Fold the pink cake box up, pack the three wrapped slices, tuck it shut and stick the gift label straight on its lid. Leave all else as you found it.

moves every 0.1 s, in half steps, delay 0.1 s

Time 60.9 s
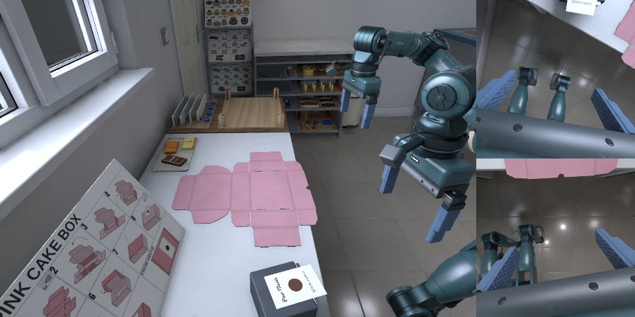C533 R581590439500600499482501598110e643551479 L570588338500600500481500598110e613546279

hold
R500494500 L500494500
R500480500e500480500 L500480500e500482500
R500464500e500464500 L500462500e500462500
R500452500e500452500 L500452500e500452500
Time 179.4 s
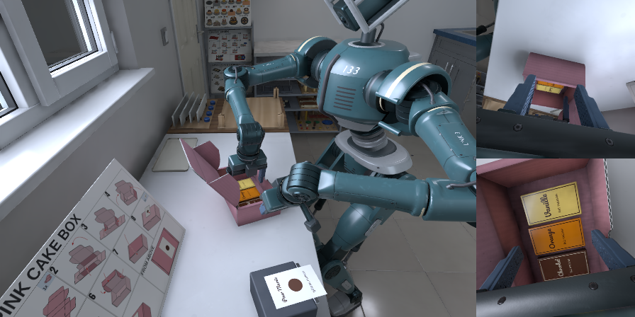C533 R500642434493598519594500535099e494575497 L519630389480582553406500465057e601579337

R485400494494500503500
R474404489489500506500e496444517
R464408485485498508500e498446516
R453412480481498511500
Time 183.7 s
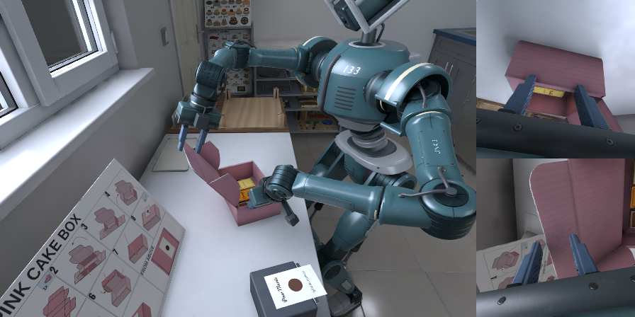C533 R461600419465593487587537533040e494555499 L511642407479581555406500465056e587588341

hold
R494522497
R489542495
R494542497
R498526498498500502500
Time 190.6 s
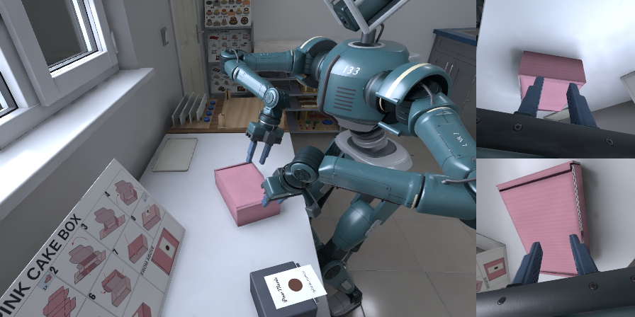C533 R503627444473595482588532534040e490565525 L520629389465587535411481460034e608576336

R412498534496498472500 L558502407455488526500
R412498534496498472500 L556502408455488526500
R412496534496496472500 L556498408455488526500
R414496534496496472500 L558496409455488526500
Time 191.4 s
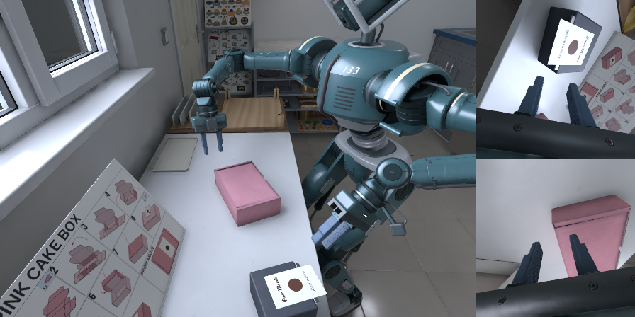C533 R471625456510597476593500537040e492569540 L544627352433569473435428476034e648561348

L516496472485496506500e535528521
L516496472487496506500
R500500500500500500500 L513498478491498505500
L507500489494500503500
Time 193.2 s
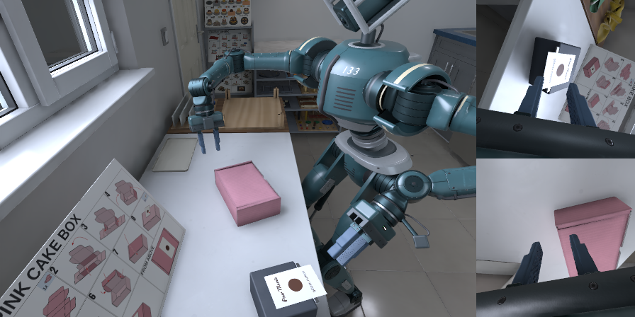C533 R471624457510597476593500537040e492569540 L546630345427561469441421483034e656571353

L458550488513518506500e460510471
L458540488508512503500e460518473
L464526489e465520479
L479512493e480514489
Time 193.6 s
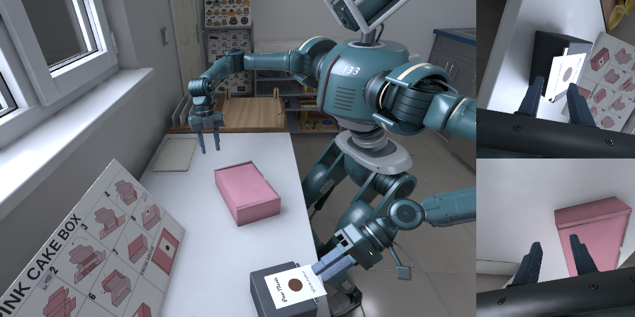C533 R471624456510597476593500537040e492569540 L537638342423560479442420483034e647574347

Le494506497
hold
hold
R500500500500500500460 L500500500500500500465
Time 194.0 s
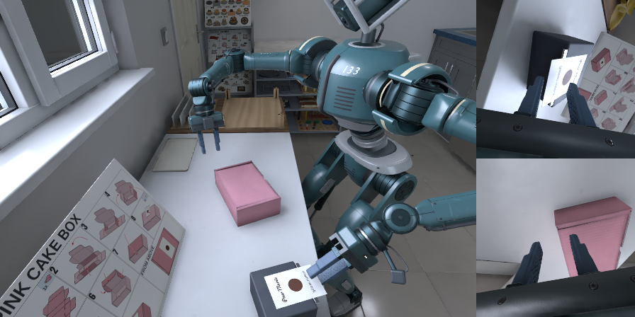C533 R471624457510597476593500537040e492569540 L536639342423560479442420483034e647575347

hold
hold
hold
hold
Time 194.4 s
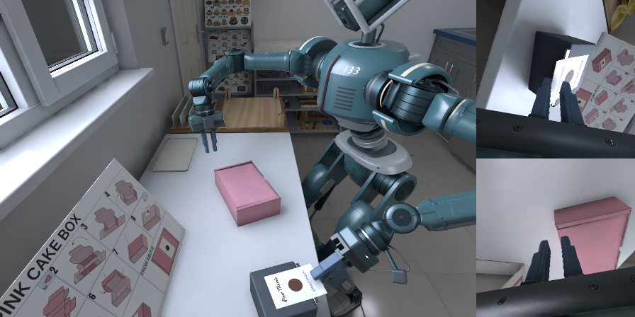C533 R471624457509597476593500537008e492569540 L538639342423561479442421483005e647575347

hold
L496500499
L494486499501500496500
L492464497
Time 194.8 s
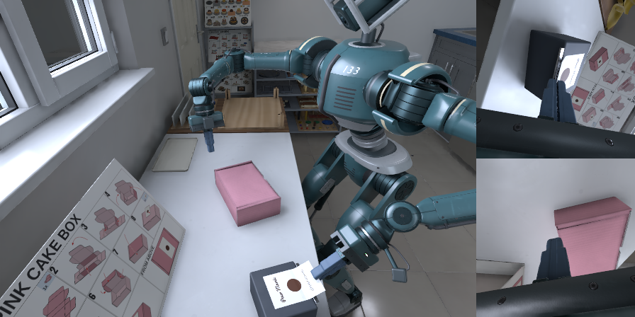C533 R471624457510597476593500537000e492569540 L536636342423560479443420483000e647574347

L492440497503500492500
L488412500503500492500
L485412506503500490500
L480416515503498490500
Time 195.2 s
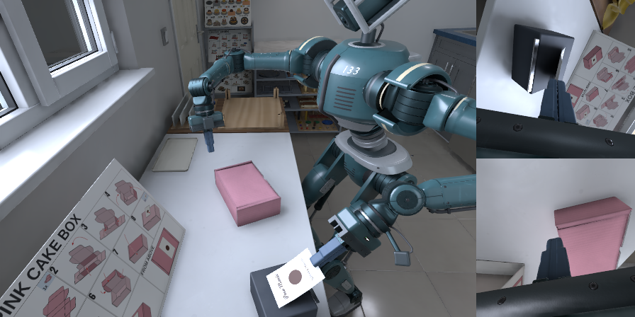C533 R471624457510597476593500537000e492569540 L534621342427565480437424481000e647571347

L466438543504496487500
L451464569504492487500
L442486589504490487500
L440498595503490490500
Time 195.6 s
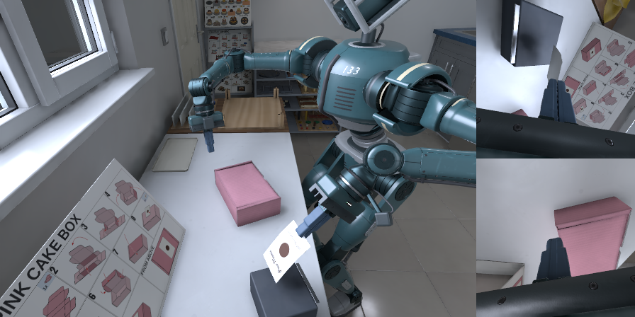C533 R471624457510597476593500537000e492569540 L525612355434572479432431476000e631568339

L443506597503492492500
L445508598503496494500e355478488
L447508602501498494500e351476502
L448506604501498496500e355480514
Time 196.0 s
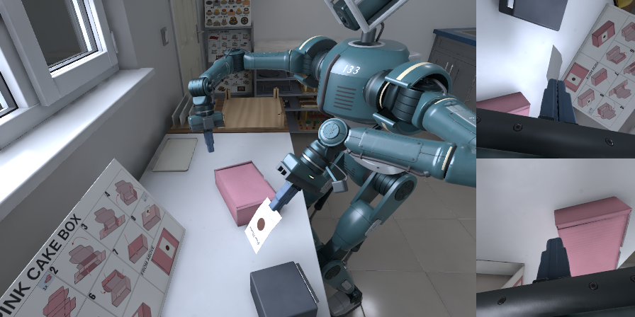C533 R471624456509597476593500537000e492569540 L513613375439576478429435472000e600564336

L452508606e359490529
L456506607e365492543
R500500500 L460506606e374496554
L462504608500502502500
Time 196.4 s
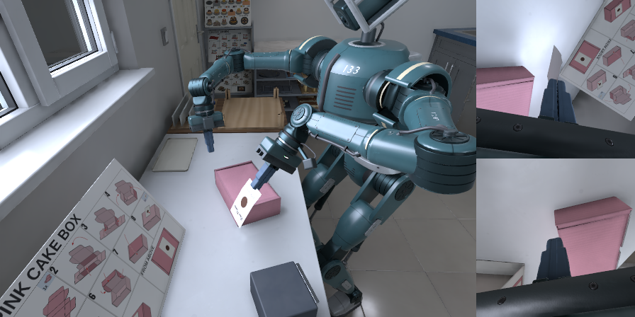C533 R471624456509597476593500537000e492569540 L504615397440577478429436471000e571562344

L467504610
L467502612499500504500
L469504611
L468504607499500504500
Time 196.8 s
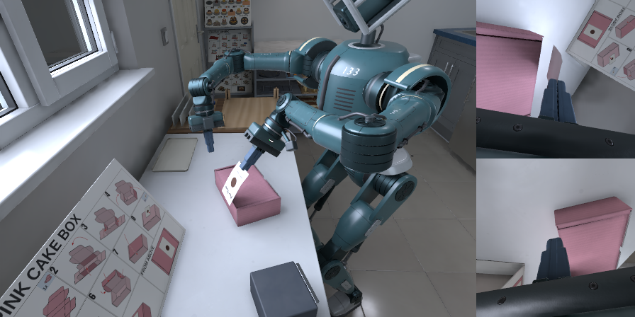C533 R471624457509597476593500537000e492570540 L496616420439575477430434472000e549564362

L474502592
L480502571500502502500
L489500540500502502500
L496500515
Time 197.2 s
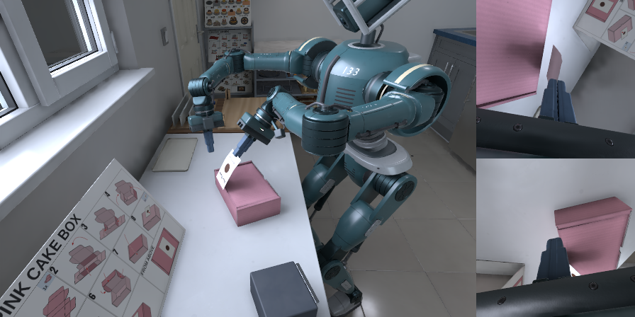C533 R470624457510597476593500537000e492570540 L492616435438575477431433473000e540565374

hold
hold
L510510501
R502502498 L521520505
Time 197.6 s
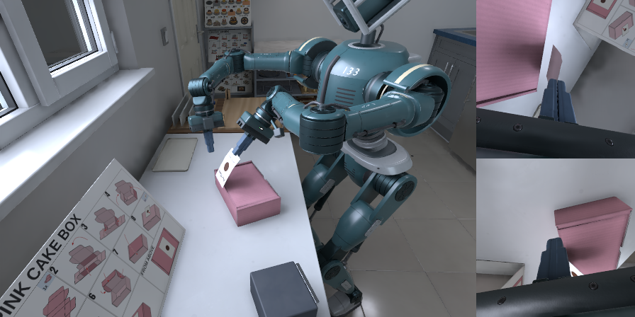C533 R471624457510597476593500537000e492570540 L492616435437574477431433473000e539565376

R510506484504500501500 L525524507e497508505
R522512469508500503500 L523524509e495508509
R534520453511500505500 L528526510
R543526444513500506500 L530530512
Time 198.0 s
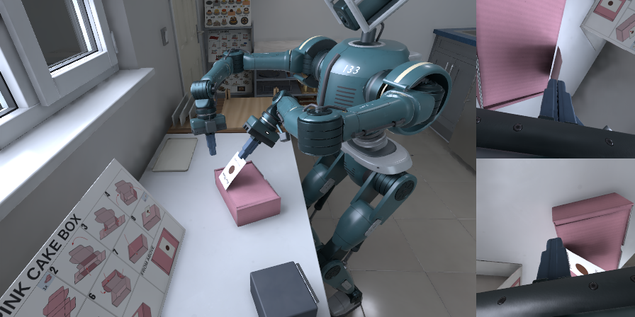C533 R475627451508598481593500537000e491569534 L498622437437574477431433473000e538568377

R546524437515500508500 L530530512
R546524437515500506500 L528534510
R537522446513500504500 L523536509
R531522459509498505500 L519538507
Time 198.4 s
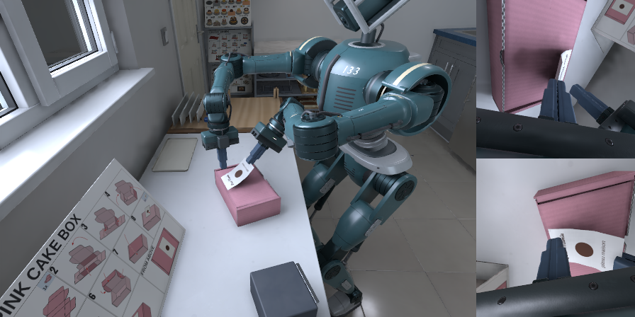C533 R484632438504600491593500537000e490570518 L503629440437574477431433473000e537572380

R526534472e503506461 L515538506
R524548481502500500500 L511534505
R515548490 L506520503
R506536497500500500500
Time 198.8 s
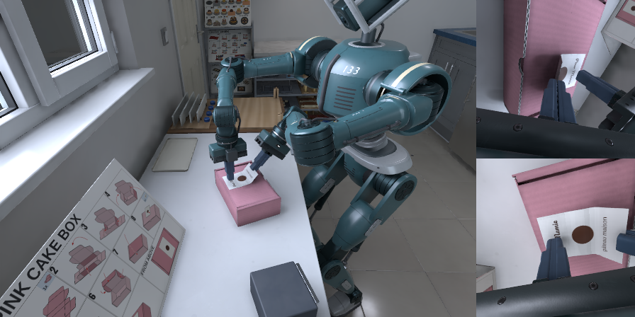C533 R488641434503600494593499537000e490572511 L506635441437574477431433473000e537577381

R500518502
hold
hold
L502500500500498500514
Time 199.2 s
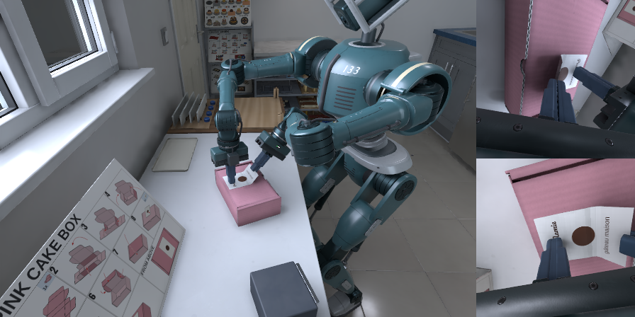C533 R488641434502600493593501537000e490573511 L506636441437574477431433473000e537577381

L504500501
L511494505e495490507
L517486508e493480507
L524478511e490466514
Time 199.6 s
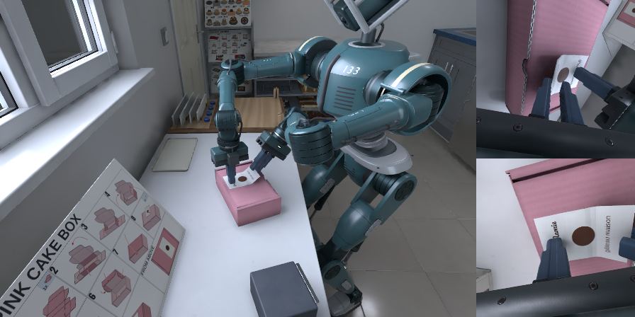C533 R488641434502600494593501537000e490573511 L507635441437574476432433472014e536576382

L523476505502500498500e491450511
L520476481501500494500e504442487
R500510502 L514478452503500492500e523450448
R509496505 L514476423504500487500e547464415
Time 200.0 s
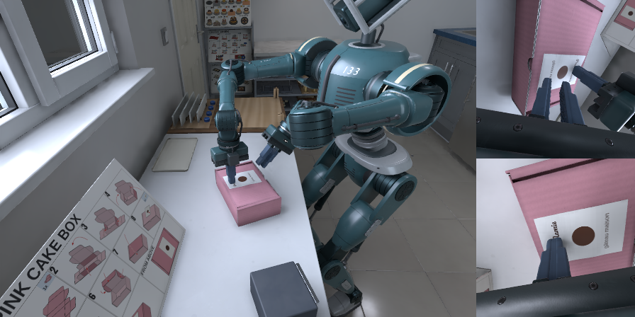C533 R488641434502600493593501537000e490573511 L512629438439576477429435472014e537565380

R517484510 L518470409506500485500e568462394
R524494511 L519468401506500485500e589480385
R526512511 L516470399504500487500
R525506509 L514478397505500489500
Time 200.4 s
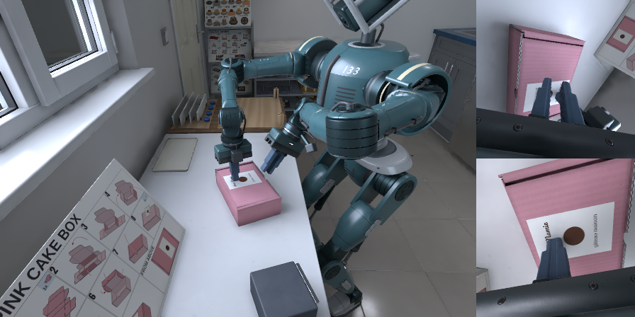C533 R493641436502600494593500537000e490573513 L516623418447583481423444469014e554560357

R523482509 L512478397503500490500
R524496511 L514478397503500490500
R524516511 L512478397503500492500
R525508509 L510482412503498492500e603496460
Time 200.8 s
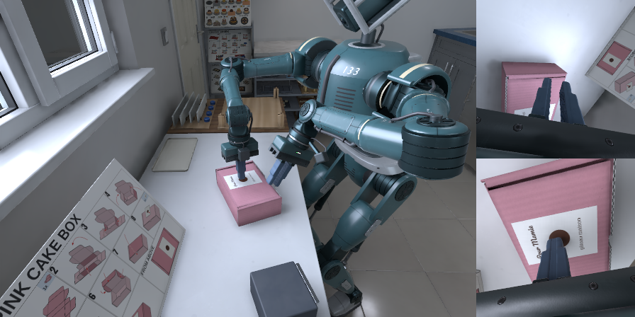C533 R498641438502600494593500537000e490573515 L519619397453587484419450468014e580558341

R525482509 L509486432501498494500e574498478
R524496511 L505492463e541496488
R524518511 Le514498496
R524508511
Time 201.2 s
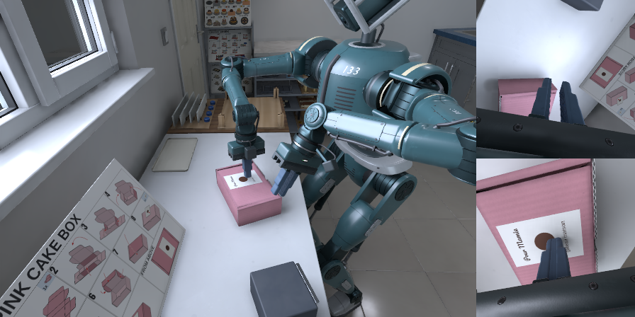C533 R503641440502600494593500537000e490572516 L520617387455588484418453467014e590558338

R523482509 L500500500
R525494509 L500500500500500500500
R523522509
R515526506500500498500
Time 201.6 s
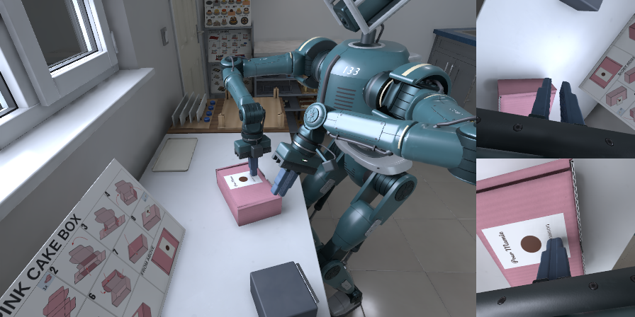C533 R508642442502600494593500537000e490573517 L520617388455588484418453467014e590558338

R504508501 L500500500
R504490501
R504476501
R500476500
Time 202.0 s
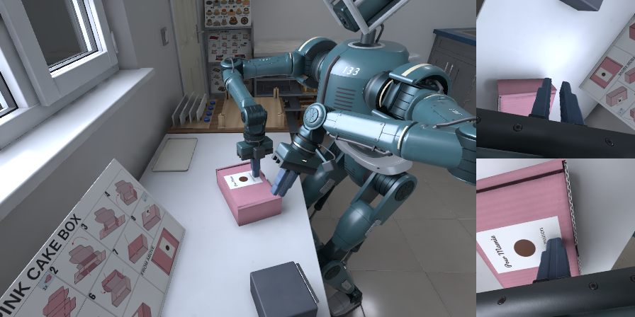C533 R509640442503600494593500537000e490572518 L520617387456588484418453467014e590558338

hold
hold
hold
R487480508496494503540 L507492481507502495540
R474458518493488505540 L515482462517504490540
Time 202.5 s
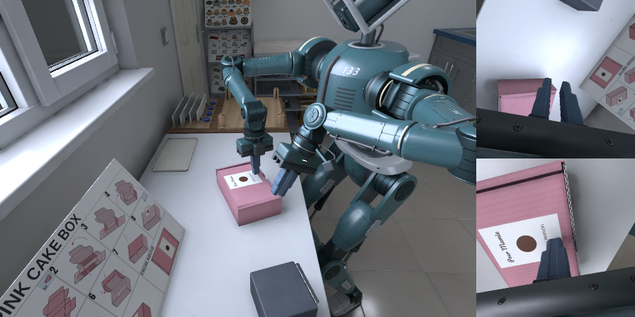C533 R509638442503600494593500537000e490571518 L520617388456588484418453467014e590558338

R462438529489482510540 L518474453520506487540
R457430542489478510540 L515476460518506487535
R453434557491476507540e512462587 L509484475513504492500
R455446571493478505535
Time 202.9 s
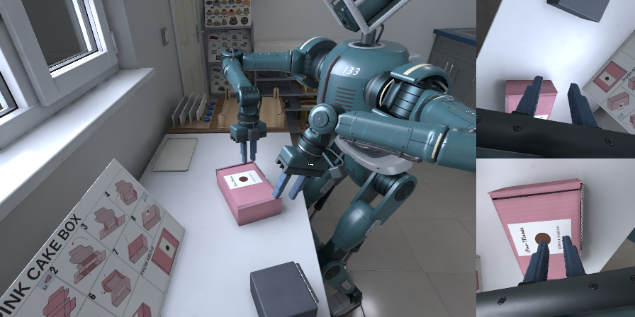C533 R501625450498599486586509550030e491563534 L524612379463593498413465465047e605559336

R461458580494482503500
R462466588498486502500
R464472590498486502500
R466474587498486502500
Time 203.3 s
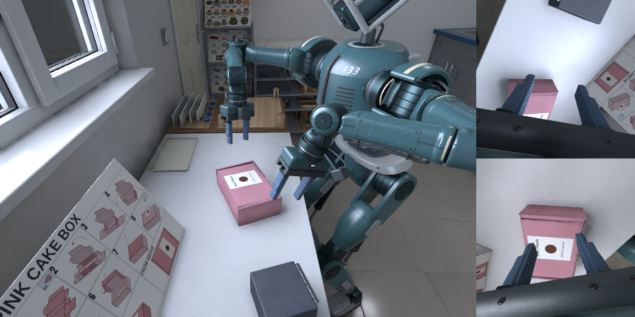C533 R492616467498598482579513560061e498562554 L524612378464593500413466465059e605559336

R470478577500488500500
R476482558500492500500
R486490532500496500500
hold
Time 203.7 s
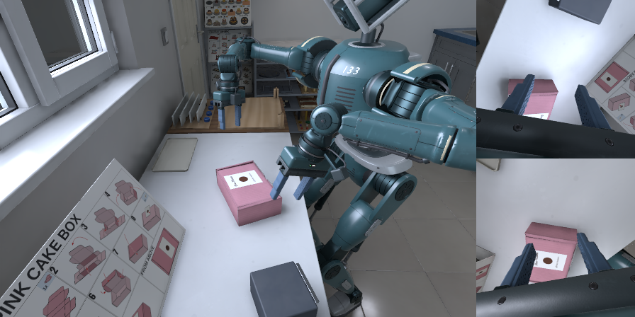C533 R486612481498598480574515566061e504562566 L524612378464593500413466465059e605559336

hold
hold
hold
hold
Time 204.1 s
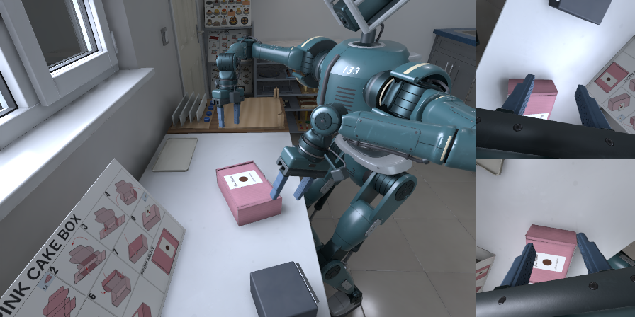C533 R486612482498598481574514566061e504562566 L524612378464593499413466465059e605559336

hold
hold
hold
hold
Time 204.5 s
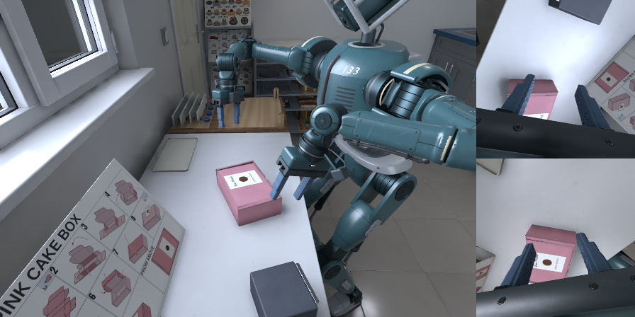C533 R486612482498598481574514566061e504562566 L524612378464593499413466465059e605559336

hold
hold
hold
hold
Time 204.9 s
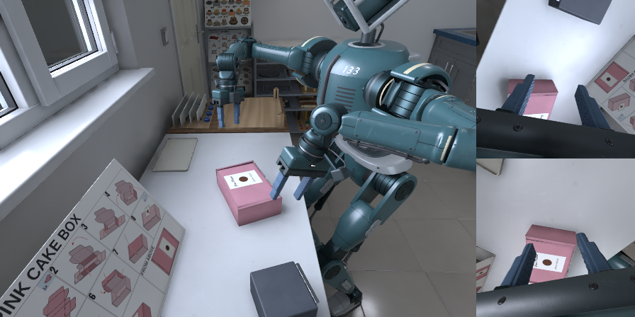C533 R486612482498598481574514566061e504562566 L524612378464593499413466465059e605559336

done
